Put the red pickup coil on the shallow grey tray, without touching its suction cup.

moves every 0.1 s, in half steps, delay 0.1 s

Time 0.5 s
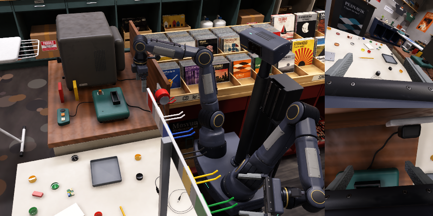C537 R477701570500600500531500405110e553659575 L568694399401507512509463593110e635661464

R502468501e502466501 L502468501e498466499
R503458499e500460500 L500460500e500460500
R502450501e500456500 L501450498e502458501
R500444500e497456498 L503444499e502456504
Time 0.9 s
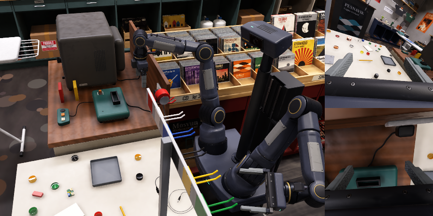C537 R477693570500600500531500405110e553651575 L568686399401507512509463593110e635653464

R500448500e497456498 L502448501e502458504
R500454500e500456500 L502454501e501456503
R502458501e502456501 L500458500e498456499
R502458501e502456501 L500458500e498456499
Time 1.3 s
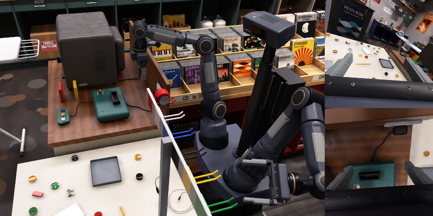C537 R477683570500600500531500405110e553642575 L569676399401507512509463593110e636644464

R502456501e500456500 L500456500e500456500
R500454500e500456500 L502454501e502458501
R500456500e500456500 L502458501e500458500
R502456501e500456500 L502456501e500456500
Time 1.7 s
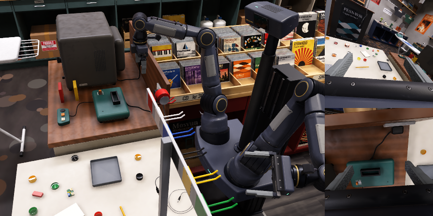C537 R477674570500600500531500405110e553633575 L569667399401507512509463593110e636635464

R503454499e500456500 L500454500e500456500
R503456499e500458500 L502456501e500458500
R500458500e500458500 L502458501e500458500
R500460500e500458500 L503460499e499458497
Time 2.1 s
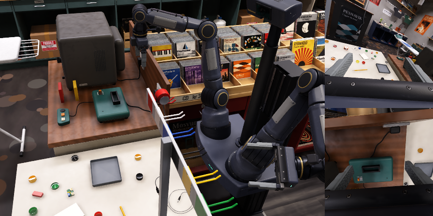C537 R477664570500600500531500405110e553624575 L569657399401507512509463593110e636626464

R500458500e500458500 L501458498e500458500
R502456501e500456500 L500456500e500456500
R502454501e500456500 L500454500e500456500
R502454501e500456500 L502454501e500456500
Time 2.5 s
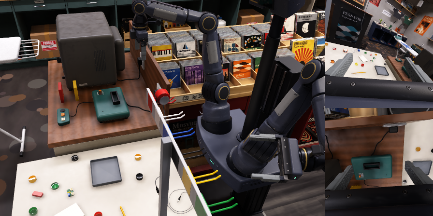C537 R477655570500600500531500405110e553615575 L568648399401507512509463593110e636617464

R500456500e500458500 L502456501e500458500
R500456500e500456500 L502456501e500456500
R502458501e500458500 L502458501e500458500
R502458501e502458501 L500460500e498458499
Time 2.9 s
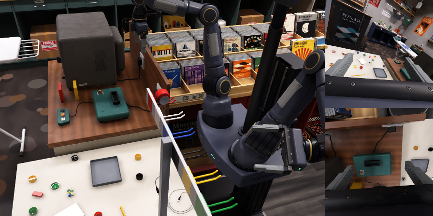C537 R477646570500600500531500405110e553606575 L569639399401507512509463593110e636608464

R503458499e500458500 L500460500e500458500
R500458500e500458500 L500458500e501458498
R502456501e500458500 L503456499e500458500
R502458501e500458500 L503458499e500458500
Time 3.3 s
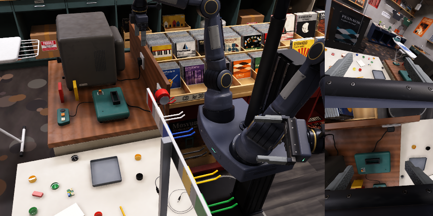C537 R477637570500600500531500405110e553597575 L568630399401507512509463593110e636599464

R502460501e502458501 L502460501e500458500
R501464498e502458501 L502464501e499458497
R500470500e503458502 L502470501e498456496
R502478501e502470501 L500478500e498468496
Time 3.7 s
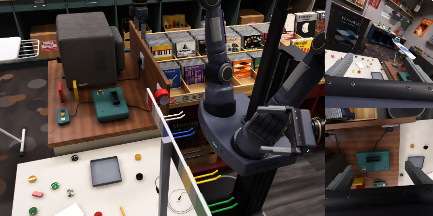C537 R477630570500600500531500405110e553588575 L569623399401507512509463593110e635590464

R502486501e502484501 L500486500e498484499
hold
hold
hold
hold
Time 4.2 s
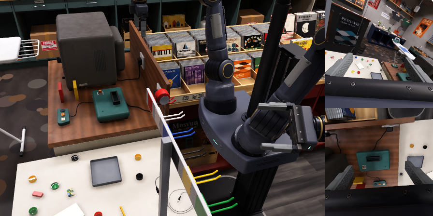C537 R477628570500600500531500405110e553586575 L568621399401507512509463593110e635588463

E498506
E489526
E477556
E467580
E465584
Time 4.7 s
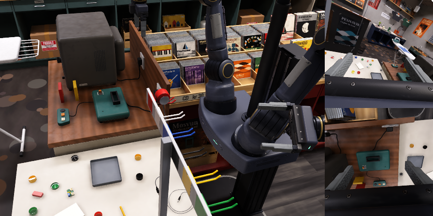C537 R477628570500600500531500405110e553586575 L568621399401507512509463593110e635588463

E472566
hold
hold
hold
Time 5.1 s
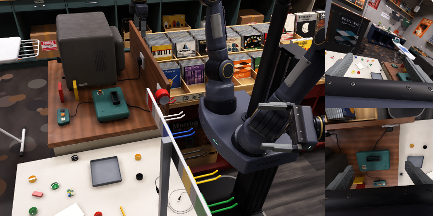C537 R477628570500600500531500405110e553586575 L568621399401507512509463593110e635588463

hold
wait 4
L499498502494504500500
L495496502485508499500
L488494504475512497500
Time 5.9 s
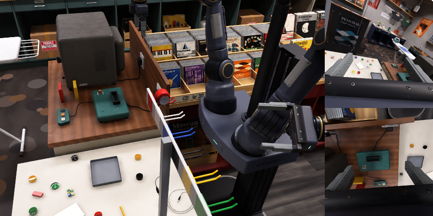C537 R477628570500600500531500405110e553586575 L568621399401507513510464593110e635588463

L483492506465518498500
L478488507456524499500
L473486509445530499500
L468484512438536501500
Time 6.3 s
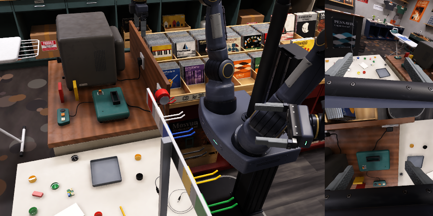C537 R477628570500600500531500405110e553586575 L564619400404514525524492597110e636588458

L465480515430540504500
L462476518424546509500
L460474522416552514500
L458472523415556518500
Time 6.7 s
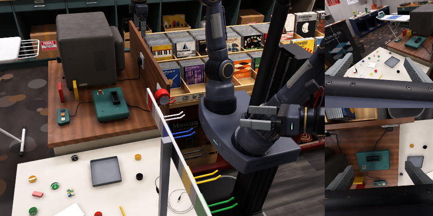C537 R477628570500600500531500405110e553586575 L556615403414529542551541575110e635588450

L454466526413560523500
L453460530411564529500
L454458532413568534500
L453454534413572539500
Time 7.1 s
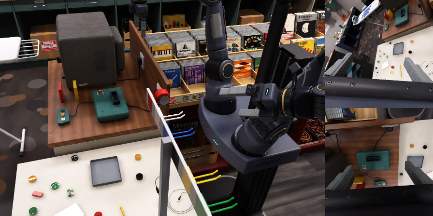C537 R477628570500600500531500405110e553586575 L546608409429546554559581508110e631588441

L454452539415572539500
L457448542418574545500
L463446544424572545500
L465446545429572544500
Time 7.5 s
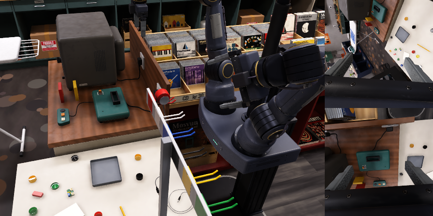C537 R477628570500600500531500405110e553586575 L536598417443561555517574436110e623587434

L468444548432570546500
L471446549439568546500
L477446547444562541500
L481448546450558539500
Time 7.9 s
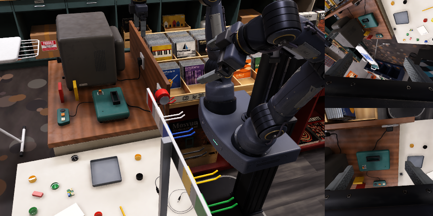C537 R477628570500600500531500405110e553586575 L529586427449569551459532415110e616587431

L485454541455550535500
L490460539462544533500
L494464534468538529500
L496468528474534525500
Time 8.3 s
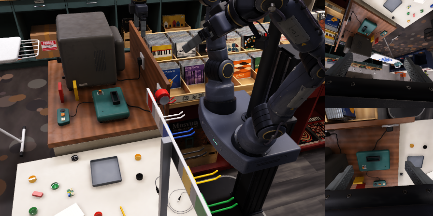C537 R477628570500600500531500405110e553586575 L526577435448572547428493431110e611586431

L499476521481524518500
L500484517487518512500
L503490510491510507500
hold
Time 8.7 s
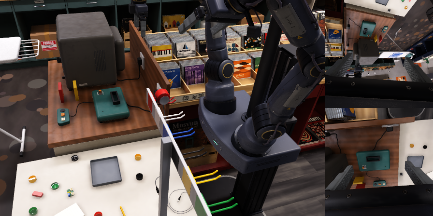C537 R477628570500600500531500405110e553586575 L525573439448572546419475447110e608586431

hold
L502498501
hold
hold
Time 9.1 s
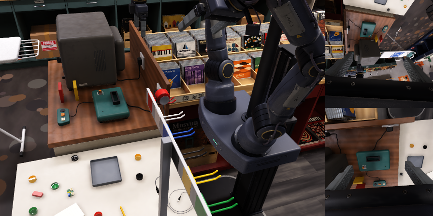C537 R477628570500600500531500405110e553586575 L525573440448572545419474447110e608586431

B501504498
B502513495
B504524490
B505534487
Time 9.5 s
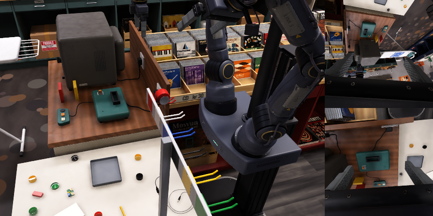C537 R478629568500600500530500404110e555586571 L524573437448572546418474448110e607586426

B507543483
B509550479
B510556477
B511563474
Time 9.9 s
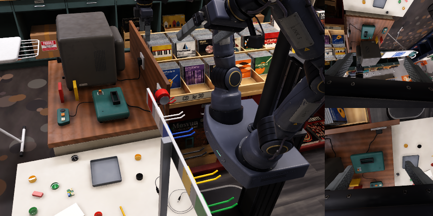C537 R485629554500600500524500403110e561586553 L523572421451572549415474453110e605586405

B511565473
B512569472
B512570472
B512568473
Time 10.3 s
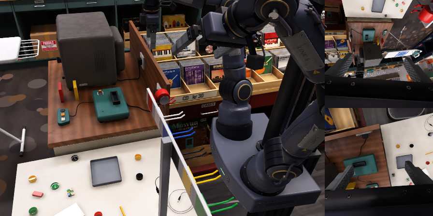C537 R492628534500600500516500401110e568586527 L520573397455572553412474460110e600586376

B511565473
B511561475
B510557477
B508549480
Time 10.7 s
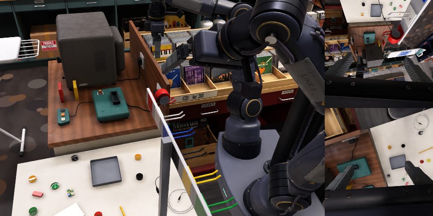C537 R498628516500600500509500400110e573586503 L515573377459572556409474467110e594586350

B506540484
B505531487
B504522491
B502511495
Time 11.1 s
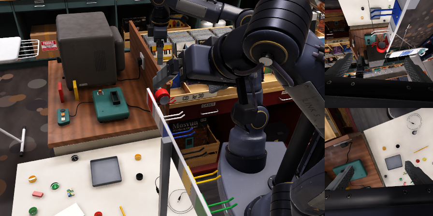C537 R500628506500600500505500400110e575586490 L512573367462572558408474470110e590586337

hold
hold
hold
hold
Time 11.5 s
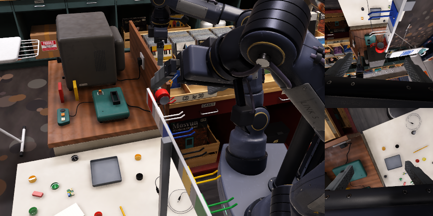C537 R500628506500600500504500400110e575586490 L512573367462572558408474471110e589586336

L500500500500500500460
L493506513502500494460
L484514529503500488460
L475520538505500484500
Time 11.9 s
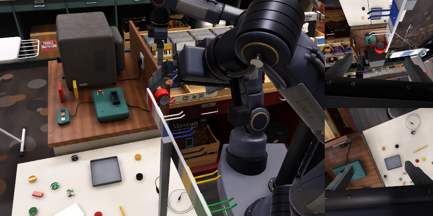C537 R500628506500600500505500400110e575586490 L510574369464572559407477470110e588586336

L473520542505500484460
L475520538505500484460
L482514531505500488466
L490508519505500492500
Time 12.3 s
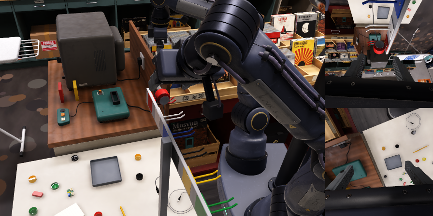C537 R500628506500600500505500400110e575586490 L504578378473574561405490470046e579586339

hold
L502500498500500500500
hold
hold
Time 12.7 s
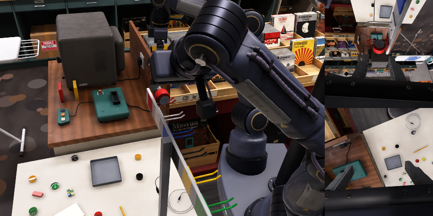C537 R500628506500600500505500400110e575586490 L503579378474574562405491470041e579586339

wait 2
L504498500
L506498500
hold
L504498498
hold
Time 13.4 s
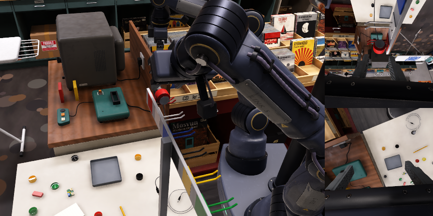C537 R500628506500600500505500400110e575586490 L504579378474574562405491470041e579586339

hold
L500508506
L497518512
L499522514
L501520510
